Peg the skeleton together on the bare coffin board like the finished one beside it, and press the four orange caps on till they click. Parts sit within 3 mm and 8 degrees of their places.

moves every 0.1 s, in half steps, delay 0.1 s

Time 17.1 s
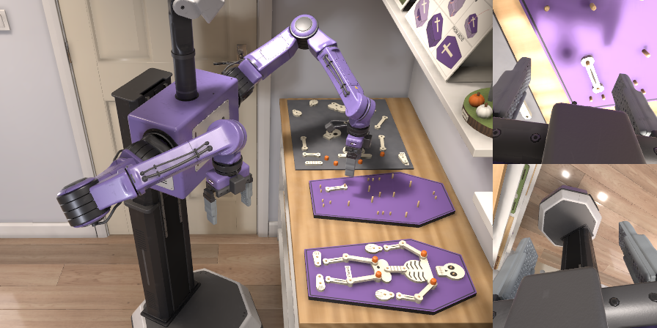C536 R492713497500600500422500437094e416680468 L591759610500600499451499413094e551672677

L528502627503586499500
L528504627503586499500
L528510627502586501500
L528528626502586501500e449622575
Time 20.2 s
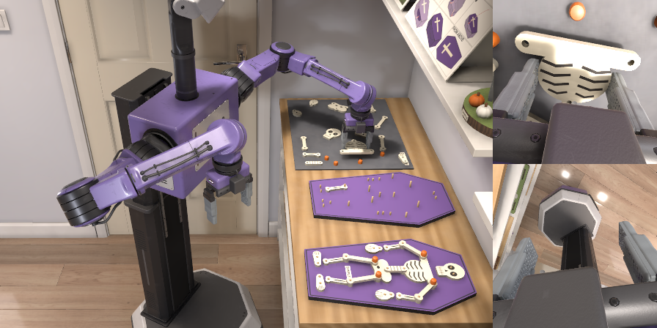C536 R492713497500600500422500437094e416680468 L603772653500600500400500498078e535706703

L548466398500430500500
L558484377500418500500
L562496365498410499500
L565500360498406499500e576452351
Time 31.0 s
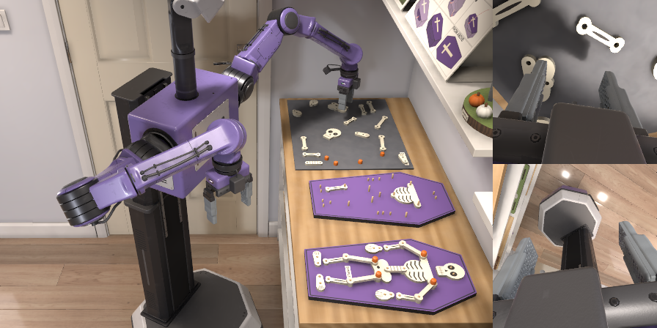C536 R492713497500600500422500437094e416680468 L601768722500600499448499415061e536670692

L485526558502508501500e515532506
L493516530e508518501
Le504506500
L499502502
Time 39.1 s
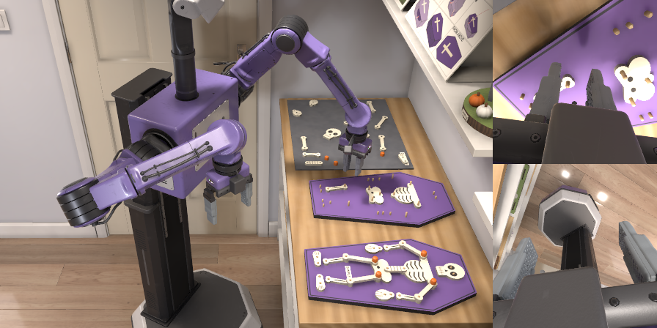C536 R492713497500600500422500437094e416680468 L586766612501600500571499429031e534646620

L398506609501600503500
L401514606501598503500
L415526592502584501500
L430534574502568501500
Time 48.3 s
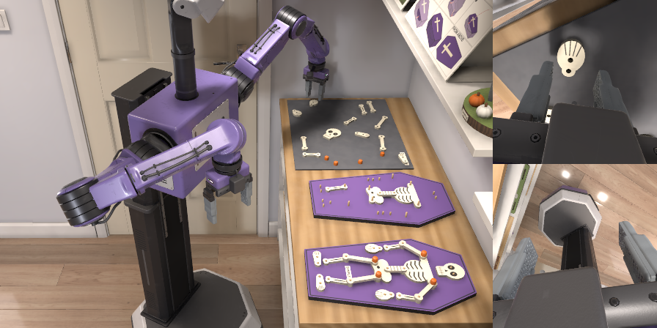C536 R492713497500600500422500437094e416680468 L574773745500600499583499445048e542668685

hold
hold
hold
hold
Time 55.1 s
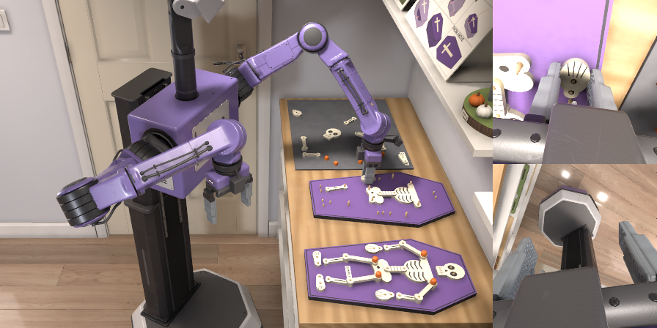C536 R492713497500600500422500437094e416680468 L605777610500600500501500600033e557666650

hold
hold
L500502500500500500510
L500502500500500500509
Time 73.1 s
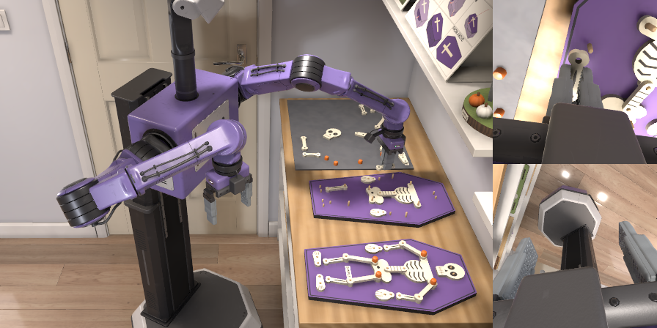C536 R492713497500600500422500437094e416680468 L621769613500600500521500402011e548674603

L502506494
hold
hold
hold
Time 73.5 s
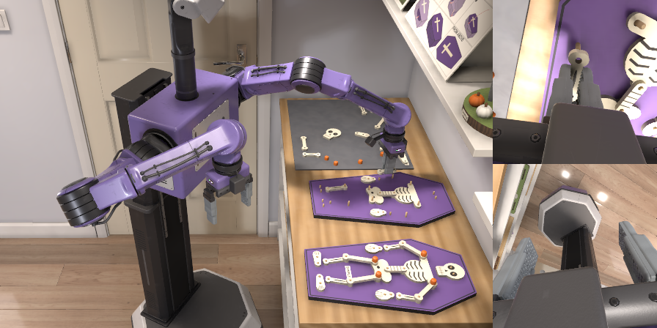C536 R492713497500600500422500437094e416680468 L621770612500600500520500402011e548675603

L501508503
L501516503
L501524503
L502524501
L502522501
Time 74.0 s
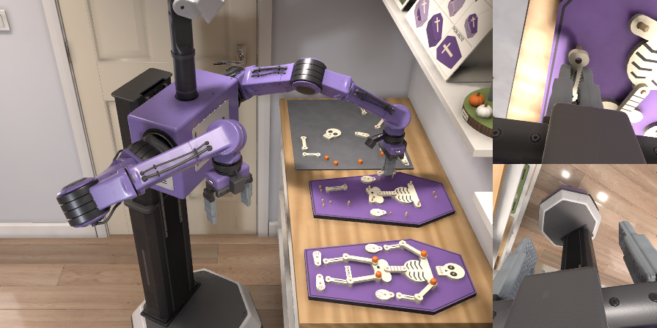C536 R492713497500600500422500437094e416680468 L622772612500600500520500402011e549676603

L500520500
L500520500
L500520500
L500516500
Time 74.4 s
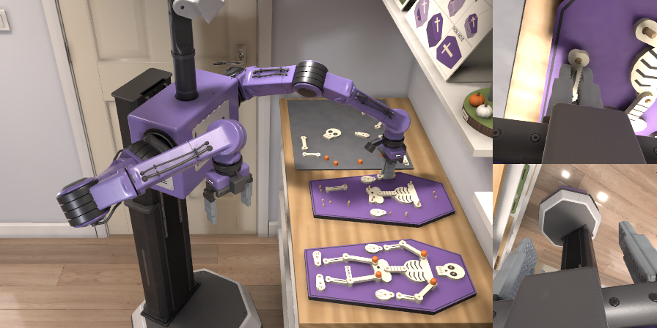C536 R492713497500600500422500437094e416680468 L622776612500600500520500402011e550678603

hold
hold
hold
L500502500500500500510
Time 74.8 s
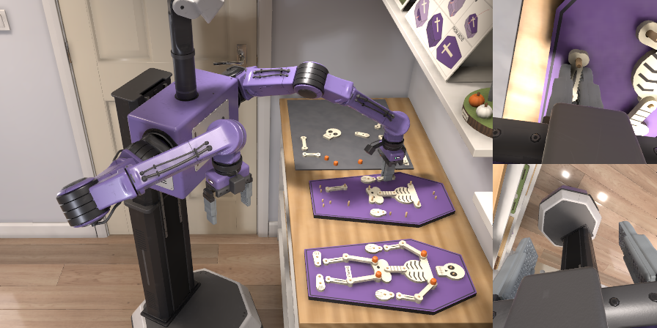C536 R492713497500600500422500437094e416680468 L622778612500600500520500402011e551679603

L500502500500500500508
hold
hold
hold
L497492501
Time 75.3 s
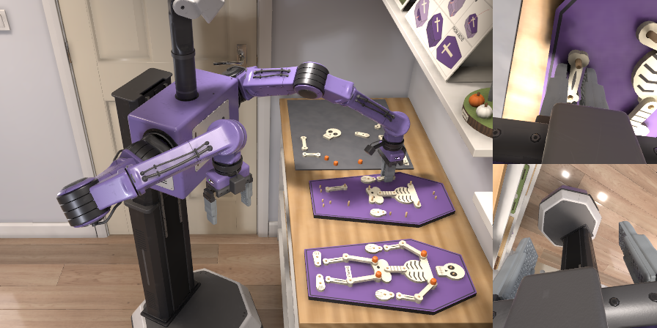C536 R492713497500600500422500437094e416680468 L622778612500600500520500402019e551679603

L497482501
L497460501e486480493
L494444504500502500507
L477442515500504500500
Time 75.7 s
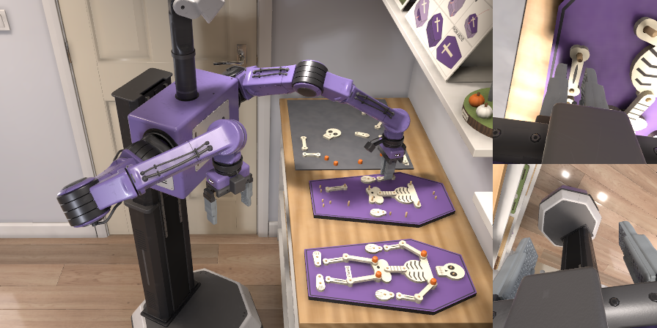C536 R492713497500600500422500437094e416680468 L622774612500600500520499402019e550677603

L455456530502506501500
L424474549502510501500e460432509
L399490565500512500500e458416527
L378498577500516500500e455412537
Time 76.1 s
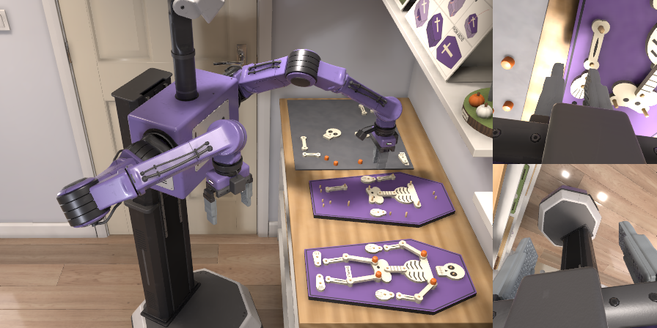C536 R492714497500600500422500437094e416680468 L610767620501600500515500401026e542664604

L367500583500518500500e453420536
L364500586501520503500e451430533
L364500586501518503500e454438538
L364506584501518503500e462446546
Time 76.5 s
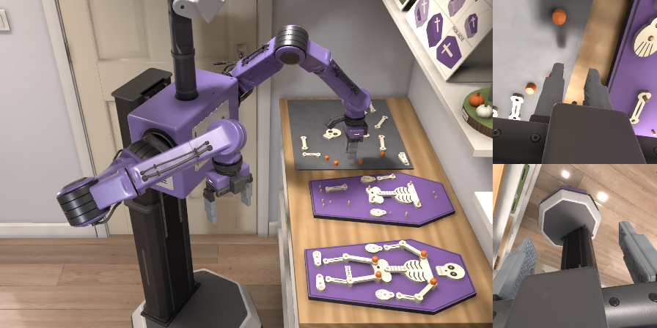C536 R492713497500600500422500437094e416680468 L590766633501600500505500400026e536654608

L370514582501516503500e472454554
L386526571499516502500e490468552
L408534558502512501500e505484549
L439530539502508501500e514494537
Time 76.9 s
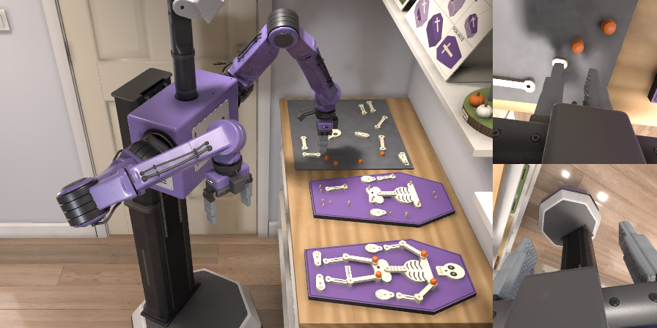C536 R492713497500600500422500437094e416680468 L568769646501600499495499400026e530645618

L466522522e512498526
L486510510e508502512
Le503502503
hold
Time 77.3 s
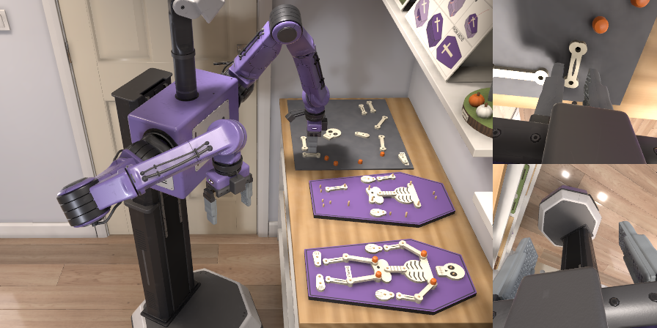C536 R492713497500600500422500437094e416680468 L562773650500600500493500400026e533644623

hold
hold
L500510500
L500520500
L500528500
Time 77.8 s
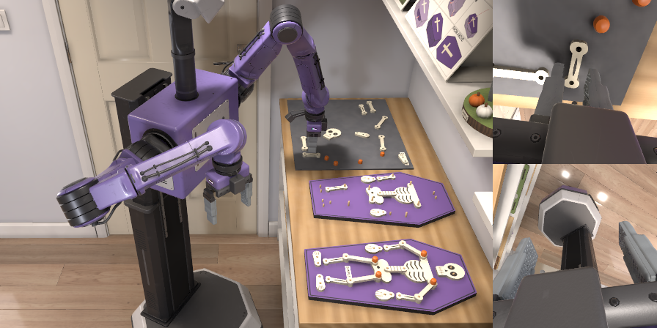C536 R492713497500600500422500437094e416680468 L562774650500600500493500400026e533644623

L502530501
L502526501
L500520500
L500512500
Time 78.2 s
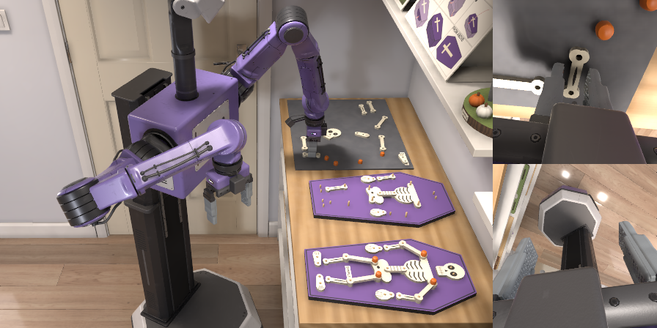C536 R492713497500600500422500437094e416680468 L562779650500600500493500400026e538647628

L498508499500500500474
hold
hold
hold
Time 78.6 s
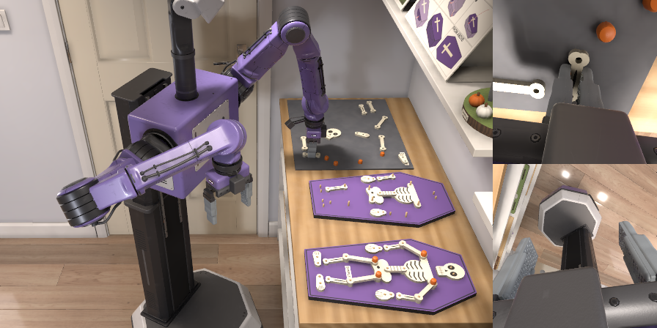C536 R492713497500600500422500437094e416680468 L562780650500600500493500400011e539647629

L500498500
L500492500
L501482498
L505458491
L514440480e444482437
L532434454500502500500e439488422
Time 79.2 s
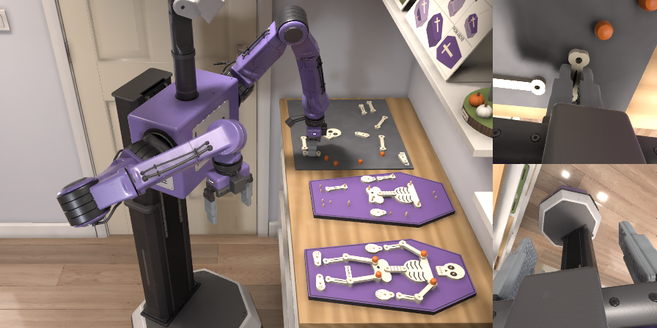C536 R492713497500600500422500437094e416680468 L562776649500600500493500400011e533645623

L550446429500504500500e449502419
L568466402500506500500e471514434
L580486387497506501500e493520457
L586498376497506501500e511520476
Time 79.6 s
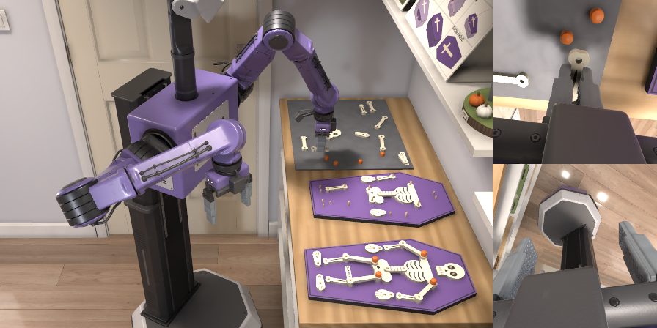C536 R492713497500600500422500437094e416680468 L571767636500600501490501400011e527646610

L589500373498506499500e524522487
L590500371498506499500e532524493
L591500369498506499500e538532489
L591500369498506499500e545542489
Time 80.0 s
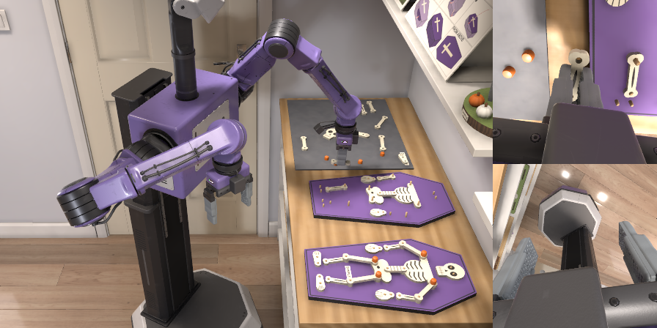C536 R492713497500600500422500437094e416680468 L587766614499600501487501401011e531651607

L593500370499506497500
L592500372499506497500
L590500371498506499500
L588502372498506499500
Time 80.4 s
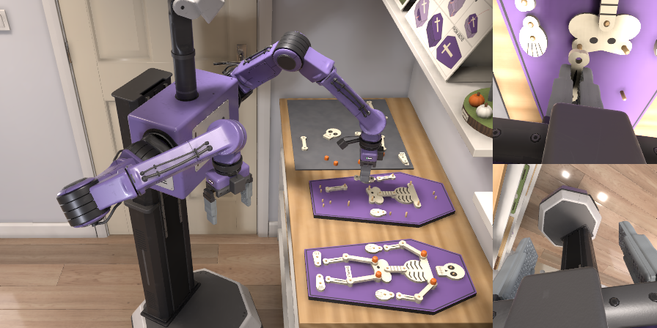C536 R492713497500600500422500437094e416680468 L601766594500600501483501401011e537658604

L585504378496506499500
L575510395
L563516417497504497500
L543516446
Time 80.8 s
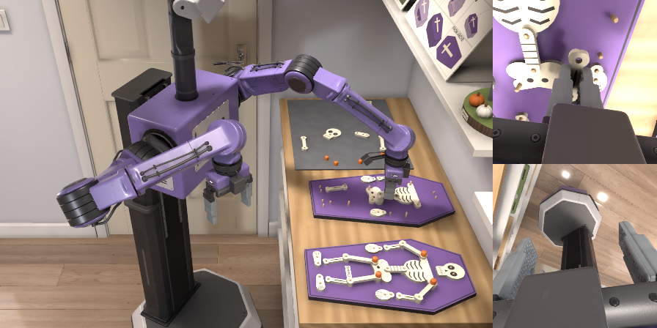C536 R492713497500600500422500437094e416680468 L617767571499600501480500402011e548678599

L526512469
L512508490498500499500
L503508497
hold
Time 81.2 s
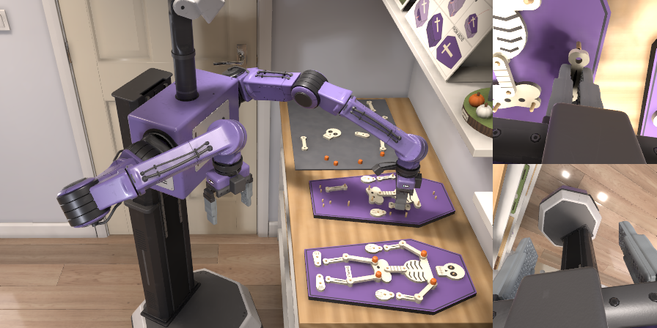C536 R492713497500600500422500437094e416680468 L621769565500600500479500402011e550685599

hold
hold
L502510501
L501518503
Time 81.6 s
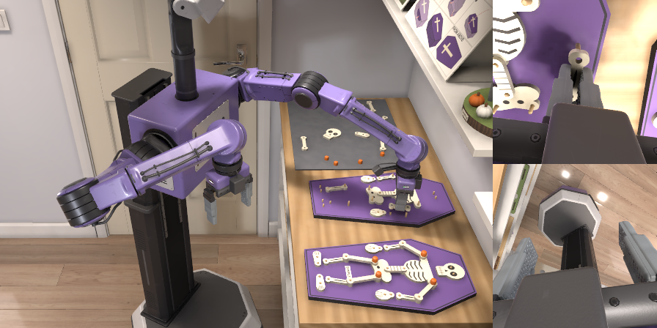C536 R492713497500600500422500437094e416680468 L621770565500600500479500402011e550685599

L501524503
L502522501
L500522500
L500520500
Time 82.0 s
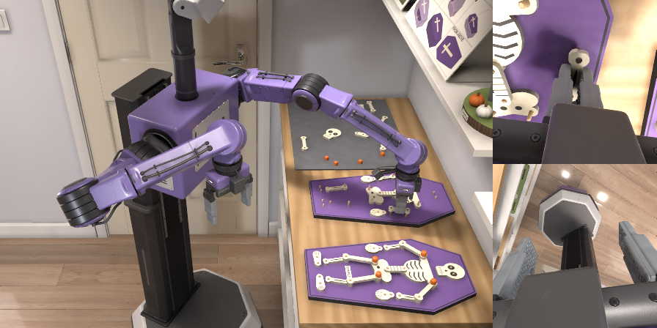C536 R492713497500600500422500437094e416680468 L621773565500600500479500402011e551687599

L500526500
L502522501
L500516500
hold
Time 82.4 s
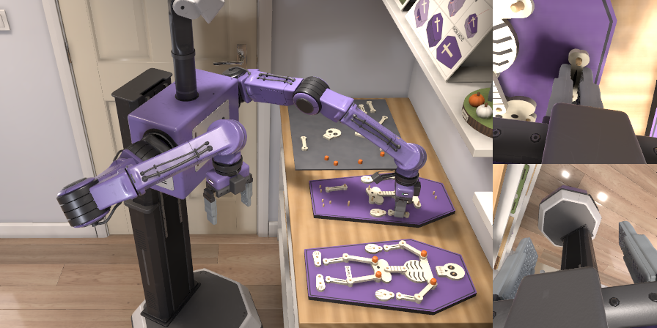C536 R492713497500600500422500437094e416680468 L621778565500600500479500402011e552690599

hold
hold
L500502500500500500510
L500502500500500500508
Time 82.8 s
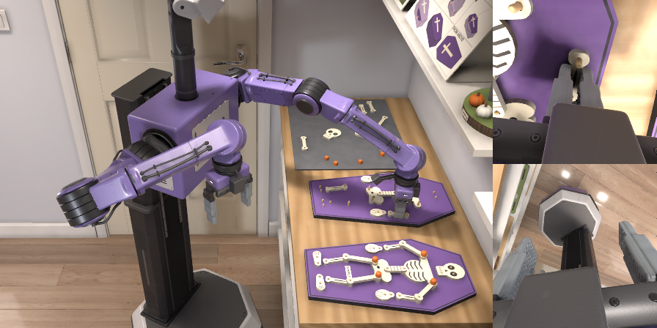C536 R492713497500600500422500437094e416680468 L621778565500600500479500402011e552691599

hold
hold
L500498500
L500492500
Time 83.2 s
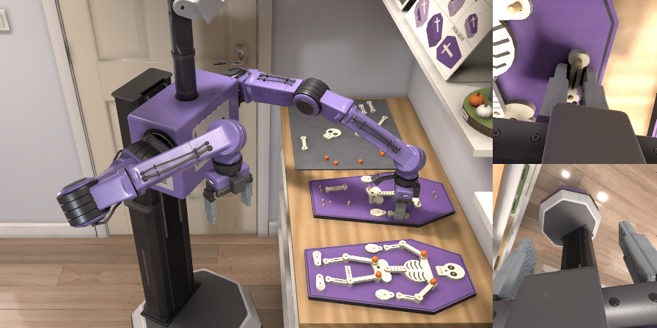C536 R492713497500600500422500437094e416680468 L621778565500600500479500402019e552691599

L499480502
L499460504500502500500
L495442507500504500507
L485442522500508500500
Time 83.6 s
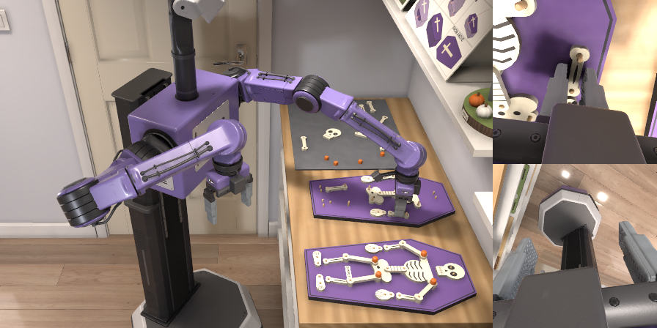C536 R492713497500600500422500437094e416680468 L621774565500600500478500402019e551688599

L473454543500516500500e471424502
L455474575502528501500
L440488599502538501500
L427498618502544501500
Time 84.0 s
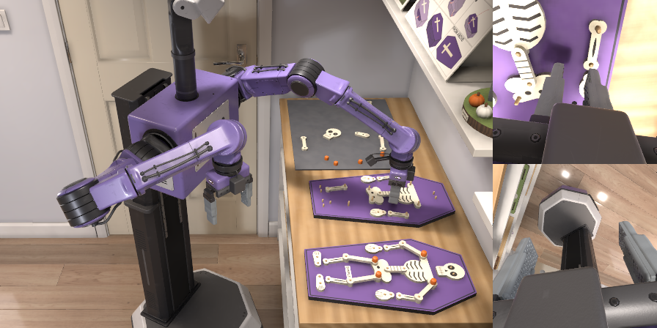C536 R492713497500600500422500437094e416680468 L615767576500600500464500407026e545671601

L421500627500546500500
L418500630500548500500
L417500632502550501500
L417500632502550501500e476432572
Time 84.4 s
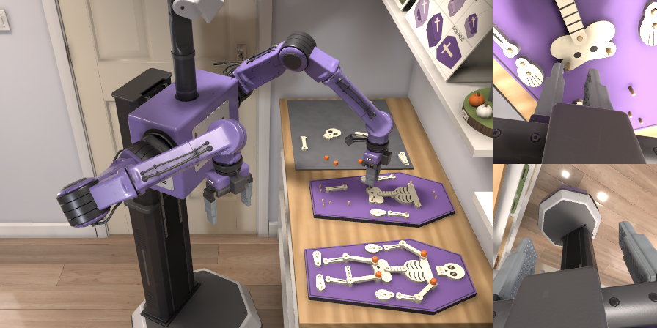C536 R492713497500600500422500437094e416680468 L602766596501600499442500419026e540658608

L417500632501550503500e478440577
L417500632501550503500
L419502632502550501500
L419502632502550501500
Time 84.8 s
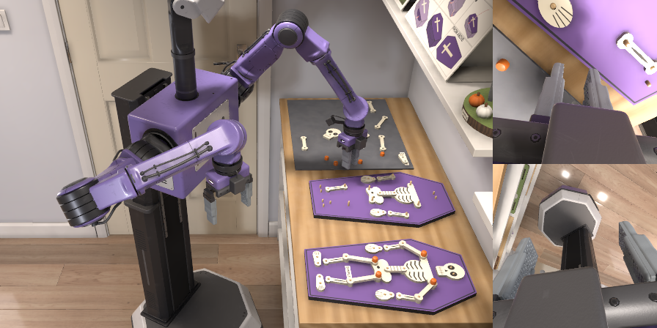C536 R492713497500600500422500437094e416680468 L588766619501600499420500440026e536647622

L419502632502550501500
L419500632502550501500
L419502632502550501500
L420506630502548501500
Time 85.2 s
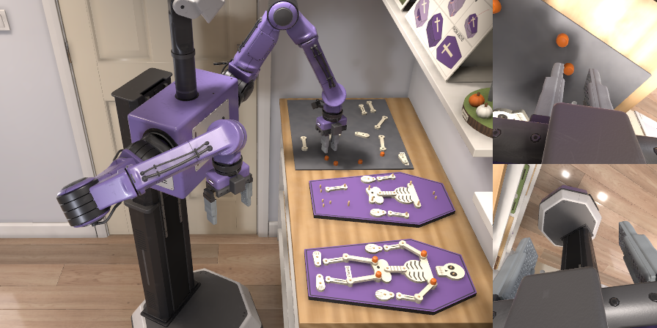C536 R492713497500600500422500437094e416680468 L574766642501600499406500467026e531640640

L421514627502546501500
L431526611502542501500
L445534591504534501500
L465530562504522501500
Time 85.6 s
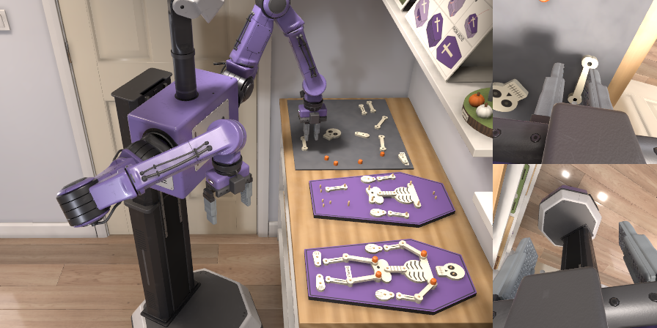C536 R492713497500600500422500437094e416680468 L560769663501600498400501494026e524638658

L482520536504512501500
L494510517
L497504508
hold
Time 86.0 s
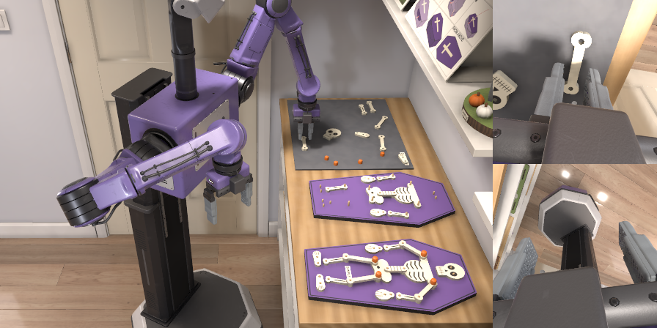C536 R492713497500600500422500437094e416680468 L557773669500600500400500502026e525640663

hold
hold
L500510500
L500518500
L500528500
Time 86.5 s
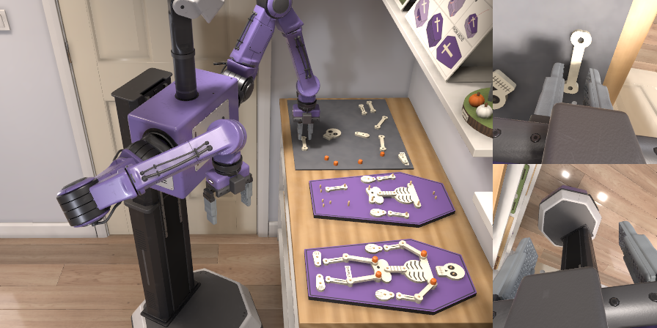C536 R492713497500600500422500437094e416680468 L557774669500600500400500502026e527641663

L500530500
L500528500
L500522500
L500512500
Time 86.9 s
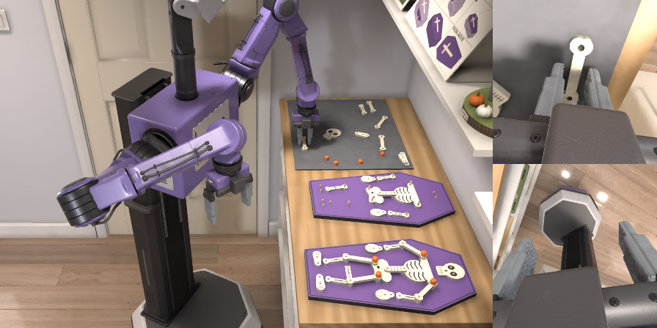C536 R492713497500600500422500437094e416680468 L557779669500600500400500502026e532644664

L500506500500502500474
hold
hold
hold
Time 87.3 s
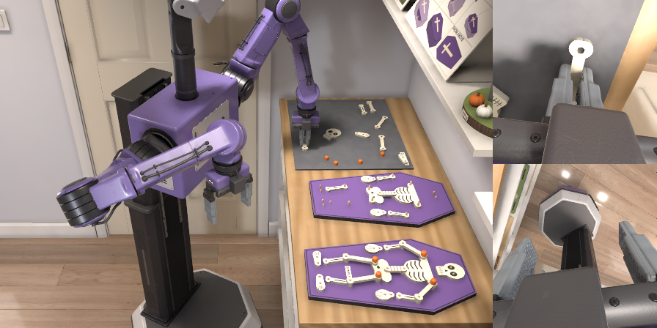C536 R492713497500600500422500437094e416680468 L557780669500600500400500502011e533645664

hold
L500492500
L501482498
L507458492500496500500
L519440484500492500500
L546434462500486500500
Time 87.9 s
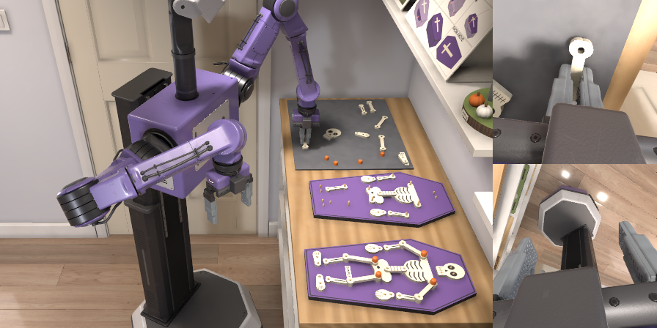C536 R492713497500600500422500437094e416680468 L557777669500600500400500502011e530643663

L573444442500478500500e494484447
L602466420500470500500e531502433
L623486405498464499500e557520425
L631498395498460499500
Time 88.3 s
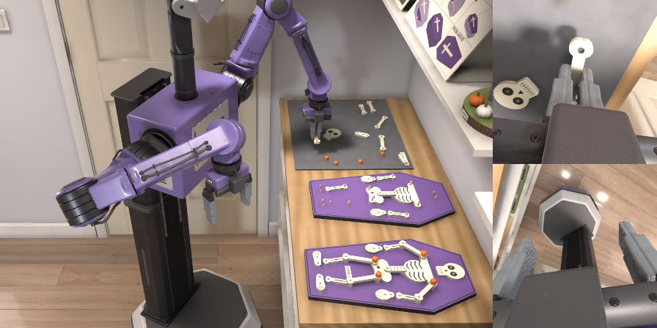C536 R492713497500600500422500437094e416680468 L568767660500600501401500490011e527639654

L634502390498460499500
L633500389498460499500
L634500390498460499500
L634500392499458497500
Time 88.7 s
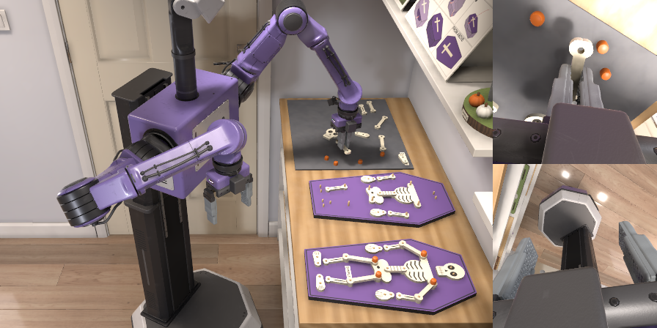C536 R492713497500600500422500437094e416680468 L591767641499600501406500466011e540646640

L636502392499458497500
L633504393499460497500
L627504398499462497500
L611510413499466497500
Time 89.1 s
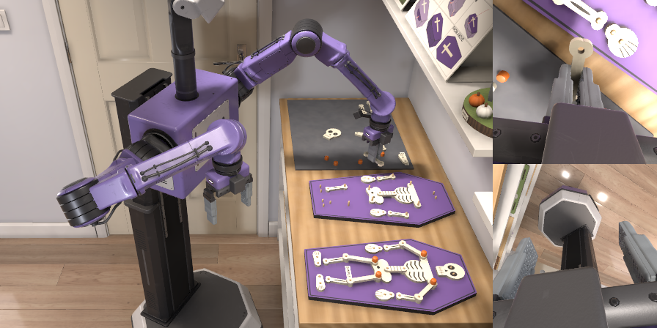C536 R492713497500600500422500437094e416680468 L618767620499600501419500441011e553663625

L591514431499472497500
L561516456499480497500
L536512477
L515508493
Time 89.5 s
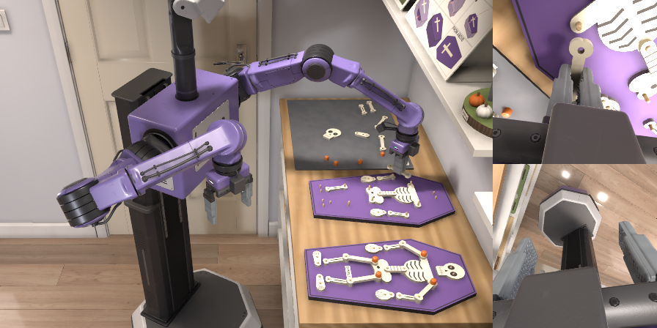C536 R492713497500600500422500437094e416680468 L632769608499600500428500430011e558675621

L506506500
hold
hold
hold
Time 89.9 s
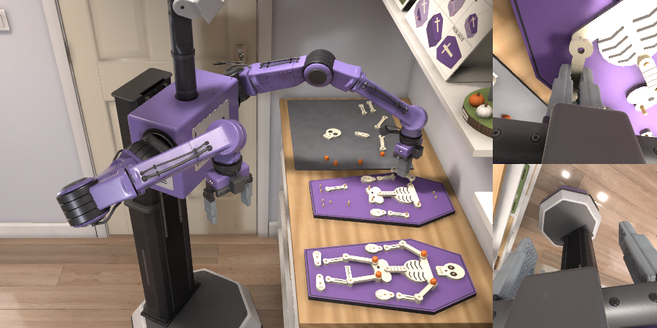C536 R492713497500600500422500437094e416680468 L634770607500600500430500429011e559678621

hold
L497504501
L497508501
L497514501
L499518502
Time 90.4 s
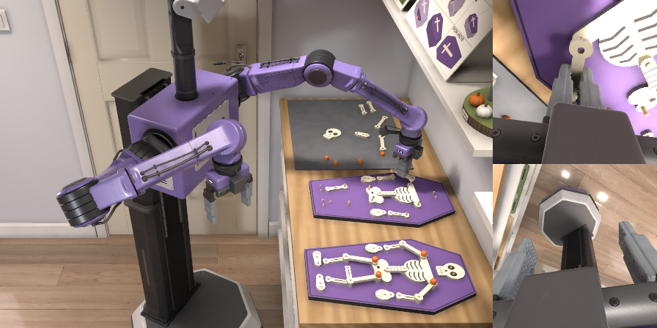C536 R492713497500600500422500437094e416680468 L633771607500600500430500429011e559678621

L500520500
L500518500
L500518500
L500518500
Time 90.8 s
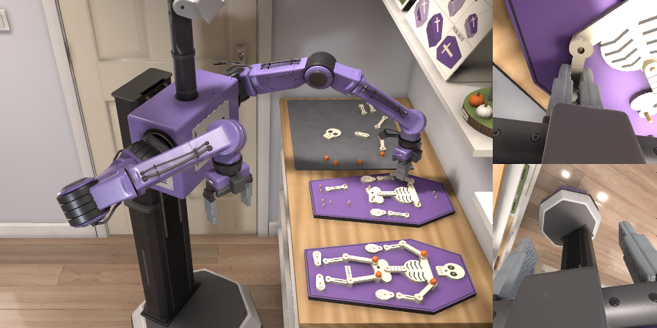C536 R492713497500600500422500437094e416680468 L633774607500600500430500429011e560680620

hold
hold
L500502500
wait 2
L500502500500498500510
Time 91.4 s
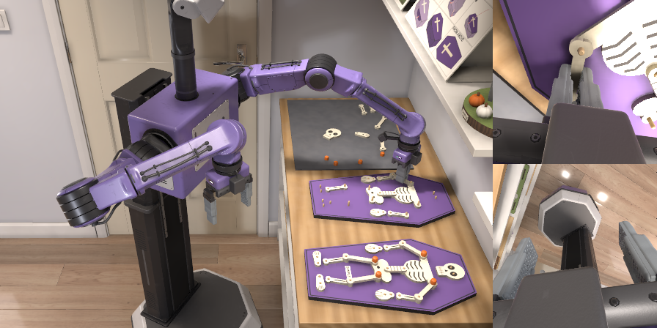C536 R492713497500600500422500437094e416680468 L633776607500600500430500429011e561681620

L500502500500498500508
hold
hold
L500494500
